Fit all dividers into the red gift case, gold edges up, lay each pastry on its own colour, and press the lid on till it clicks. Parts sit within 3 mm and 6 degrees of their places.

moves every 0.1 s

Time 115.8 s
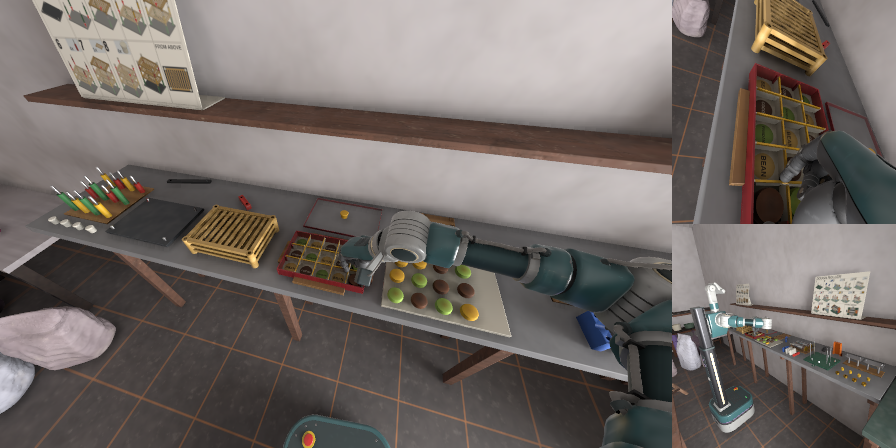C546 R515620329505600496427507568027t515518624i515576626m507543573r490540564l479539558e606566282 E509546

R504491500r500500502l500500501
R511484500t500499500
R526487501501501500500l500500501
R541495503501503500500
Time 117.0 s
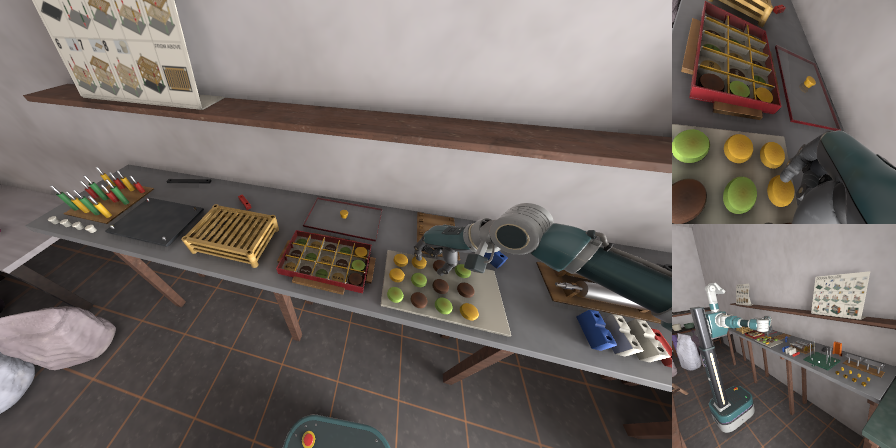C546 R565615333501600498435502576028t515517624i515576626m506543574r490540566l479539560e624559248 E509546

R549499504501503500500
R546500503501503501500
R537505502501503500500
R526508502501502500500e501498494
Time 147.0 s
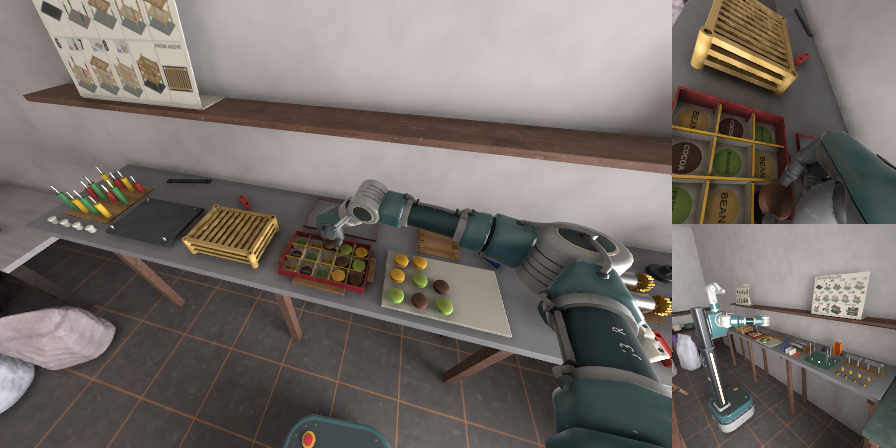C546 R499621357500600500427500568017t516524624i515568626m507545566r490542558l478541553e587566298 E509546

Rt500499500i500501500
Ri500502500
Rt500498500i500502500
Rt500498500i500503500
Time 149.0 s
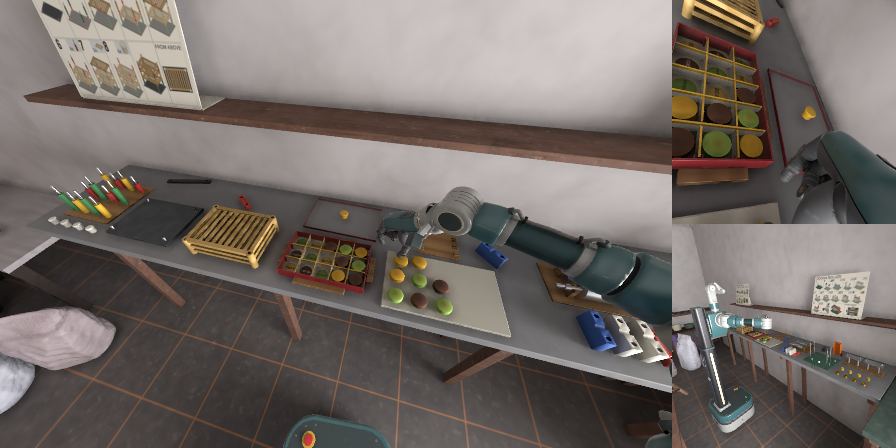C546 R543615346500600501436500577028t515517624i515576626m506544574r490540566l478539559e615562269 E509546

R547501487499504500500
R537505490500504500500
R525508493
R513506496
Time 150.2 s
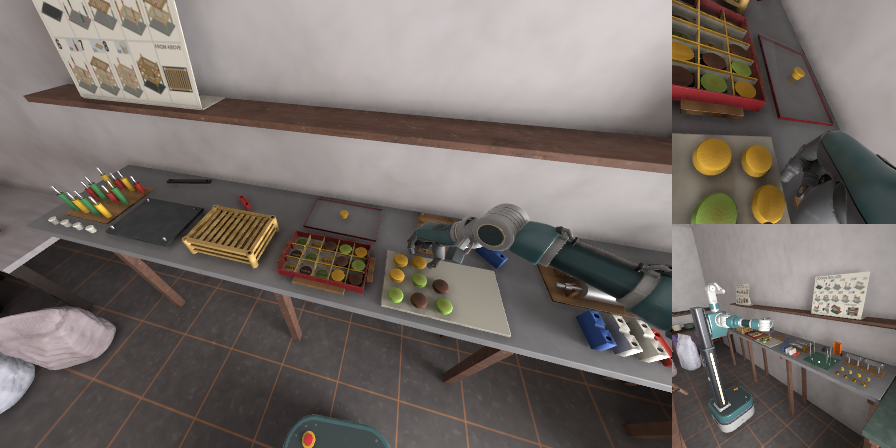C546 R561621342500600500440500580028t515517624i515576626m506544574r490540566l478539559e621561256 E509546

R498513499
R498507499
R498502499
hold
hold
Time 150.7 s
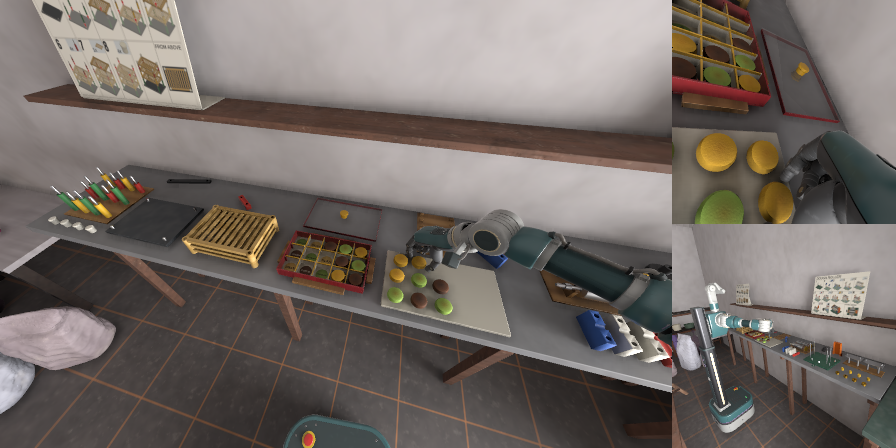C546 R561624342500600500440500580028t515517624i515576626m506544574r490540566l478539559e621562257 E509546

Rt500503500i500496500
Rt500505500i500494500
hold
Rt500504500i500495500
Rt500504500
Rt500502500i500496499
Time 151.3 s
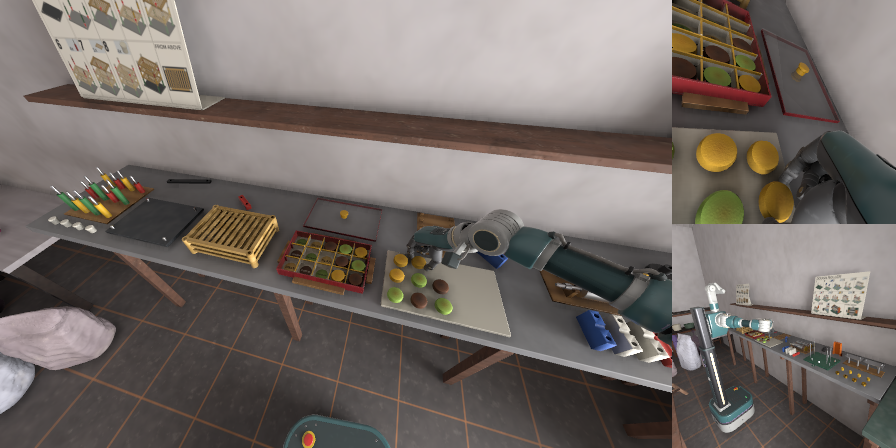C546 R560624342500600500440500580021t515522624i515571626m506544574r490540566l478539559e621562257 E509546

Rt500505499i500492498m500500497r500501498l500500498
Rr500500497l501500497
Rt500507499i500492499m500500497
R499497499t501508499i501494499m500500497r500500497l501501498
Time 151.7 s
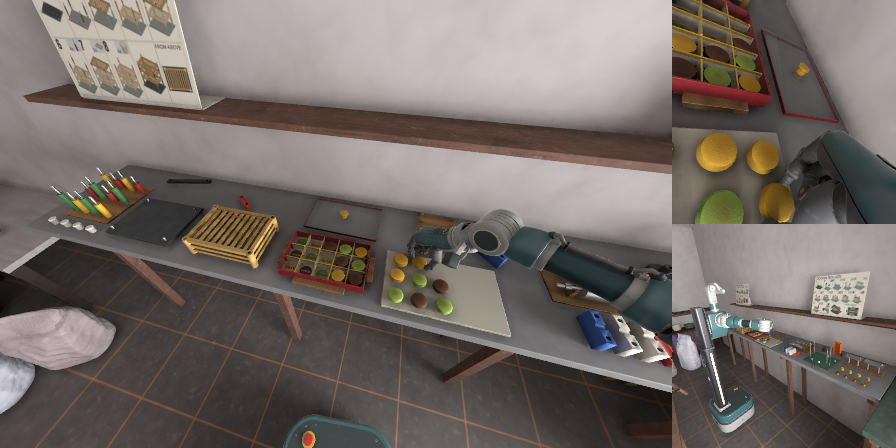C546 R560624342500600500440500580020t515522624i515569625m506544571r490540563l479539557e621562257 E509546

R499494499m500500497r500500497l500500498
R499488499m500500497l500500498
R495484500m500500497r500500497l500500498
R481482501500499500500
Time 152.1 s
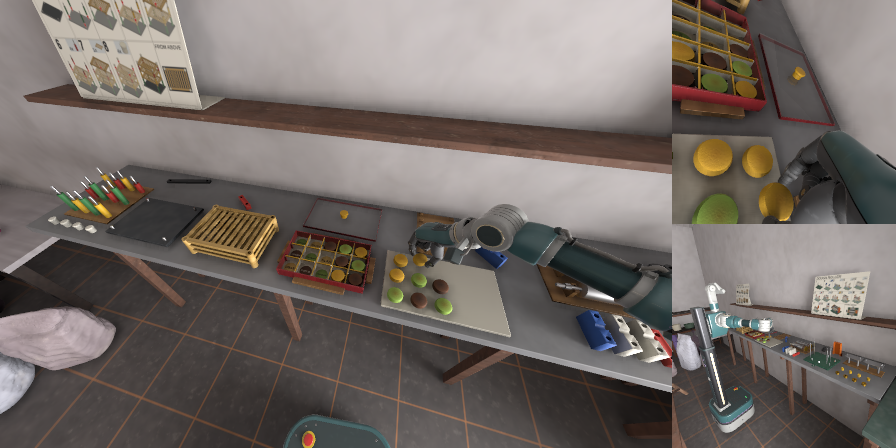C546 R560620342500600500440500580018t515523624i515569625m506544568r490540560l479540555e621561257 E509546

R465484502500497500500
R452490502500496499500t500506499i500494499m500501498r500501499l500501499e487497529
R445495502500496499500
R443498502500496500500
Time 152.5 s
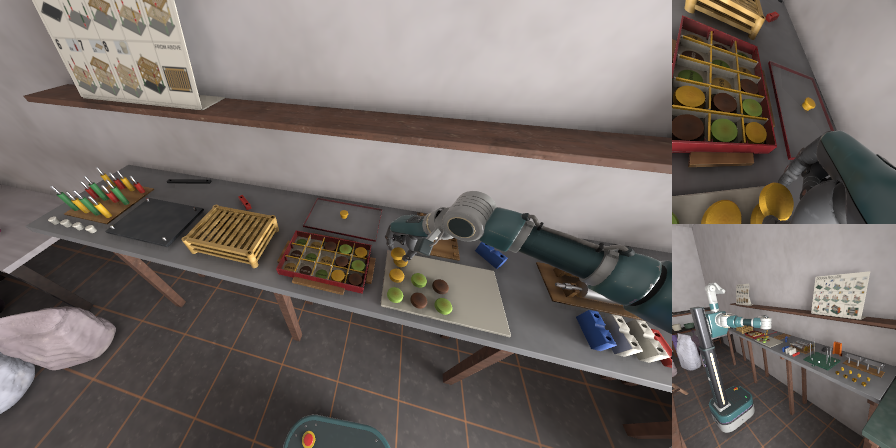C546 R541615343501600500436501577018t515524624i515568625m506545565r490541559l478541553e616561269 E509546

R443499502501495500500i501494499r500501499
R443498502501495500500t500505499i501495499m500500501
R443498502500496500500t501504499i501496499r500501500e469502536
R443499502500496501500l500500501e467501534
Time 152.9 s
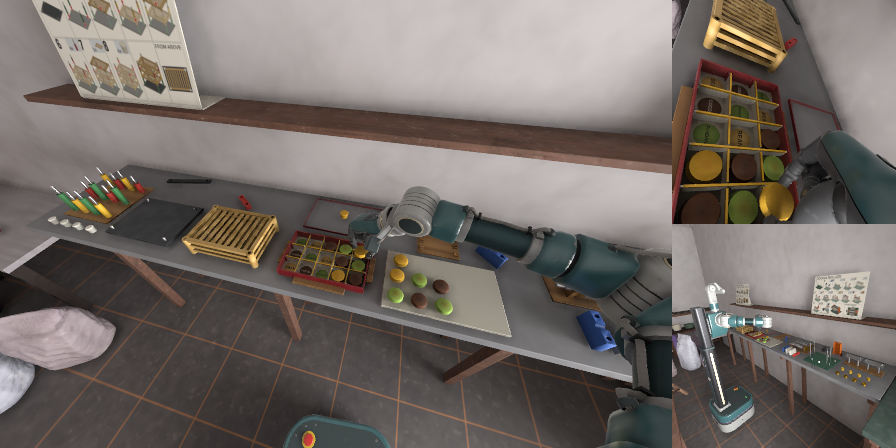C546 R517615345500600500431501572018t515524624i515568625m506545566r490542558l478541553e604563285 E509546

R445500502500496500500m500499501r500500501
R454505500500496500500t500505499i500495499
R467509500501497500500t500506499
R483507500i501494499l501500499
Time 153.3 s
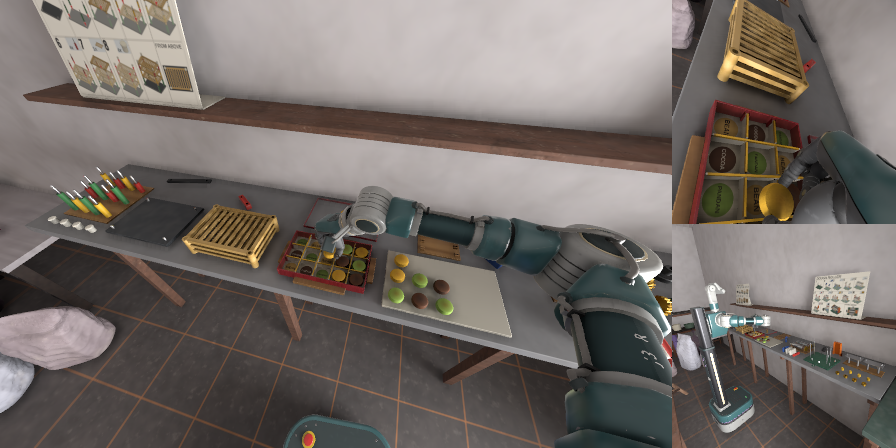C546 R498617346501600500427501568018t515524624i515568625m506544566r490542559l478541554e591565296 E509546

Rm500500499r499500499
hold
hold
R499503499
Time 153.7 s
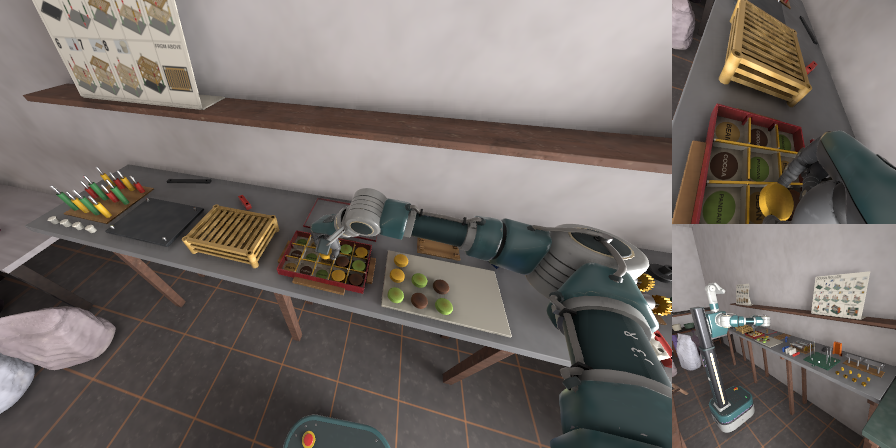C546 R497617346500600500427500568017t515524624i516568625m506544566r490541558l479541553e590565296 E509546

R498506500
R498507500
R498506499
hold
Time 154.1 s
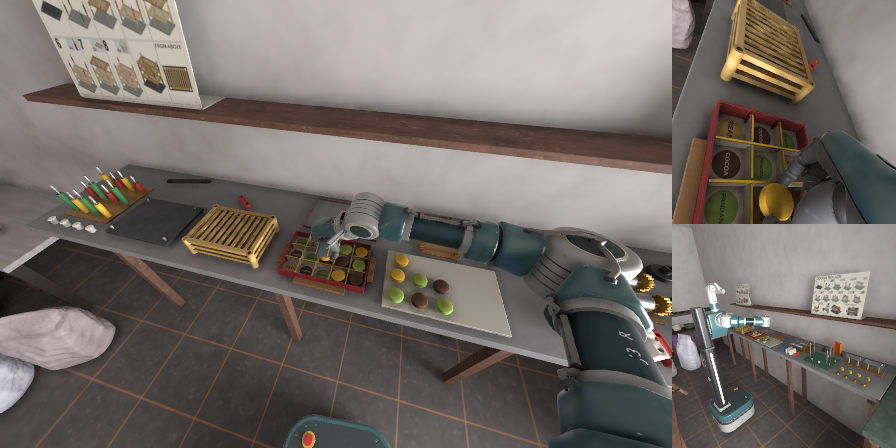C546 R496620346500600500427500568017t515524624i516568625m506544566r490541558l479541553e589567296 E509546

R499501499
hold
hold
Rt501505499i500496499
Rt500502500i500499500
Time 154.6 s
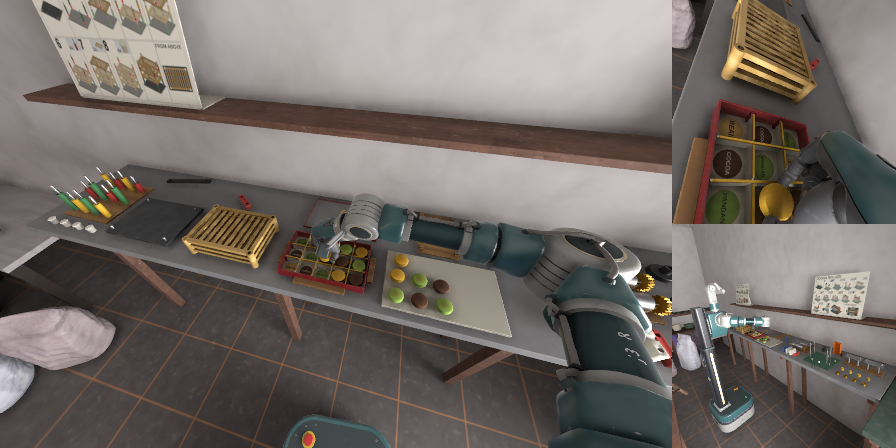C546 R496621346500600500427500568017t515524624i515568625m506544566r490541558l479541553e589567296 E509546

Rt500499500i500501500
Rt500498500i500501500
Rt500498500i500502500
Rt500497500i500502500
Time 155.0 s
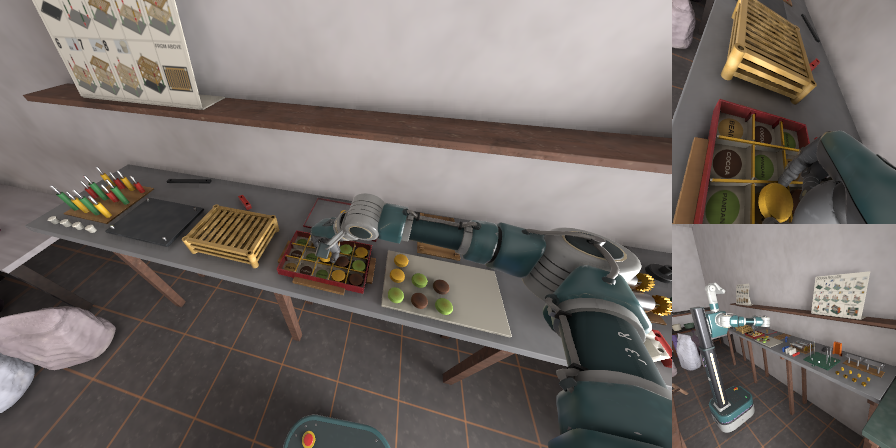C546 R496621346500600500427500568020t515522624i515570625m506544566r490541558l479541553e589567296 E509546

Rt500495500i500506500m500500501r500500501l500500501
Rt500496500m500500505r500500502l500498503
Rm500500506l501498503
Rm500500506r500500502l501498503
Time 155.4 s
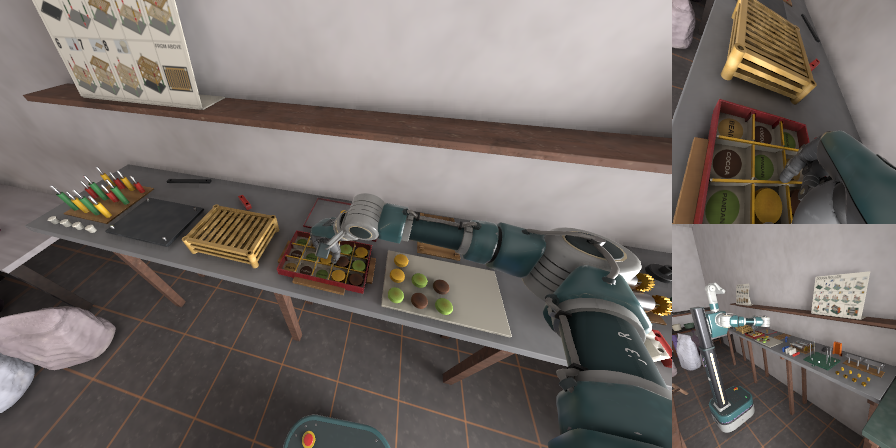C546 R496621346500600500427500568027t515518624i515575625m506544571r490541560l479539556e589567296 E509546

R500498499m500500504r500500502l501499503
R504491497r500500502l500500502
R512484493r500500502l500500502
R527487486500502500500m500500501r500500502
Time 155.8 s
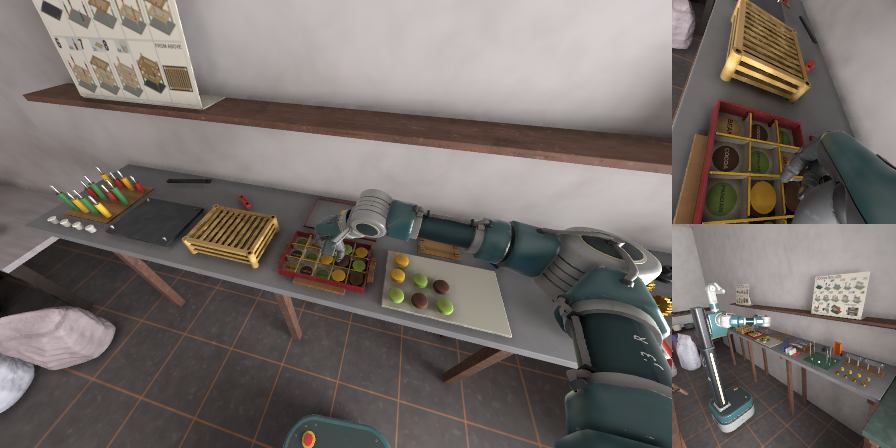C546 R500616344500600500427500569027t515517624i515576625m506544573r490541563l478539558e592565295 E509546

R541495479500503500500r500500502l500500501e537493471
R547499476499503500500r500500502l500501501e539493465
R547499476499503500500e539493460
R547499476500503500500r500499501
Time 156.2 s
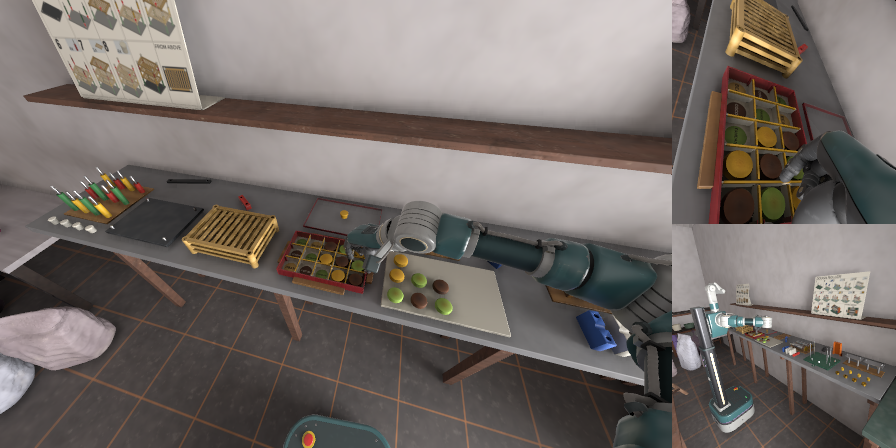C546 R521616334500600500431500572027t515517624i515576625m506543574r490541565l478539559e608563280 E509546

R547499476500503500500r500499501
R547499476499503500500l501500500
R547499476499503500500
R547499476499503500500
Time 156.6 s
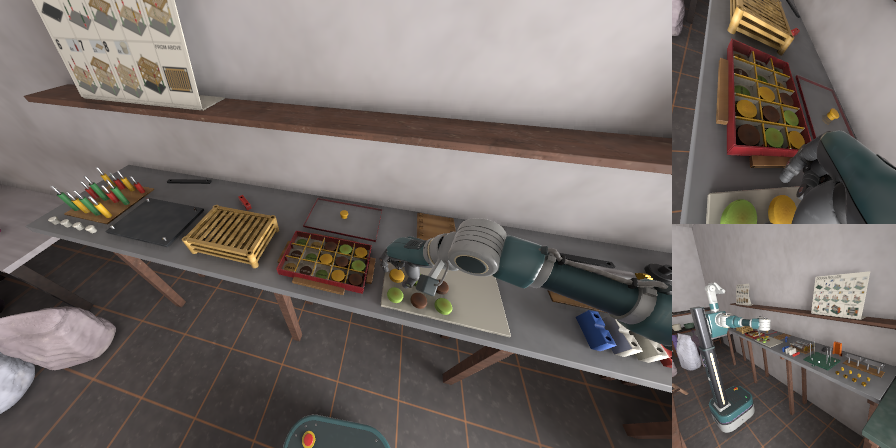C546 R542615324499600500434499575027t515517624i515576625m506543574r490540566l479539559e621560258 E509546

R547499476500503499500
R547499476500504499500
R545500477499503500500
R537505481499502500500
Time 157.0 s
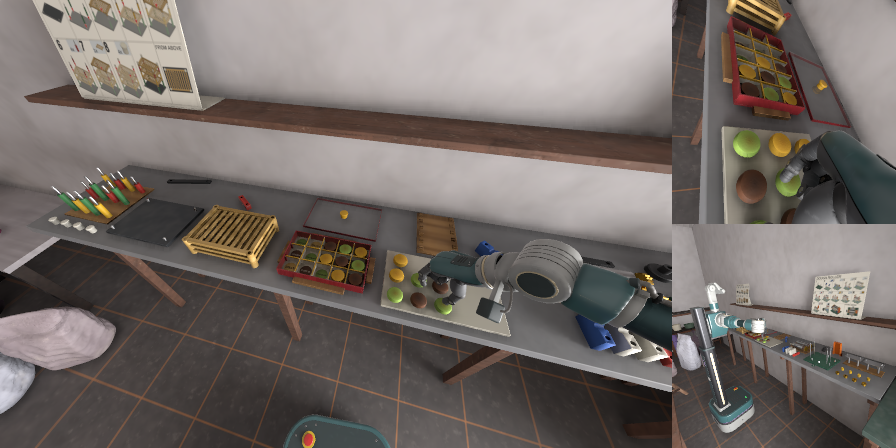C545 R562616314499600500438500579027t515517624i515576625m506543574r490540566l479539559e627556234 E509546

R526509487500502499500
R513507493
hold
hold
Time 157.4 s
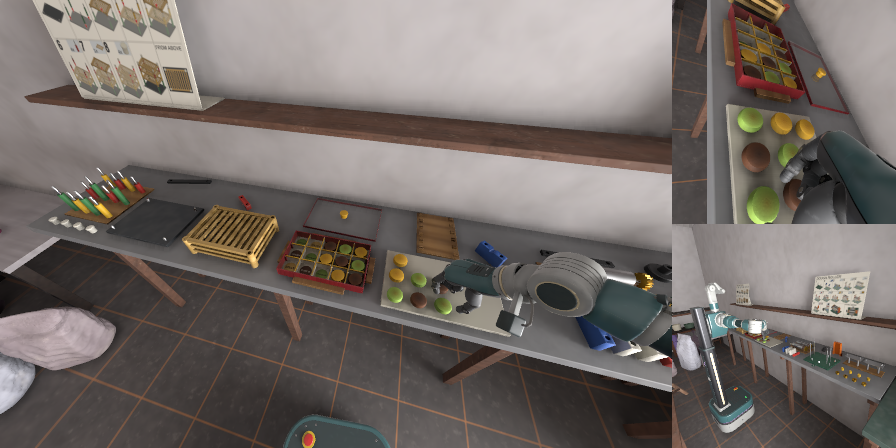C545 R567618311500600500439500579027t515517624i515576625m506543574r490540566l479539559e627555226 E509546

hold
hold
hold
R498505499
R498512499500501501500
